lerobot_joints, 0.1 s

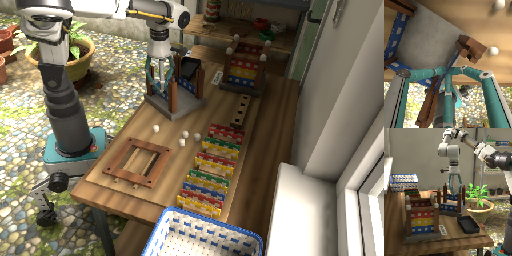R joints -9 123 14 123 -64 66 6, 416 -275 880, 0 5 -100, -86 -52 -2, 0, tips 0 -9 199, 4 3 199, -4 3 199. Torso joints 215. Base. Camera 330 -1150 1481, 17 73 -67, 98 -19 5
{"j1.pos": -9.0, "j2.pos": 123.4, "j3.pos": 14.4, "j4.pos": 123.1, "j5.pos": -64.5, "j6.pos": 65.8, "j7.pos": 6.4, "grip.pos": 0, "thumb_x.pos": 0.0, "thumb_y.pos": -9.2, "thumb_z.pos": 198.5, "index_x.pos": 3.7, "index_y.pos": 2.8, "index_z.pos": 198.5, "middle_x.pos": -4.1, "middle_y.pos": 2.9, "middle_z.pos": 199.0, "t1.pos": 214.6, "forward.pos": 0.0, "left.pos": 0.0, "turn_left.pos": 0.0}

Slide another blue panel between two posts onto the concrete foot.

{"j1.pos": -11.5, "j2.pos": 123.4, "j3.pos": 13.7, "j4.pos": 123.9, "j5.pos": -67.0, "j6.pos": 62.7, "j7.pos": 7.6, "grip.pos": 5, "thumb_x.pos": 0.0, "thumb_y.pos": 3.7, "thumb_z.pos": 193.7, "index_x.pos": -10.9, "index_y.pos": -6.1, "index_z.pos": 190.8, "middle_x.pos": 13.1, "middle_y.pos": -7.4, "middle_z.pos": 190.7, "t1.pos": 214.7, "forward.pos": 0.1, "left.pos": 0.0, "turn_left.pos": 0.0}
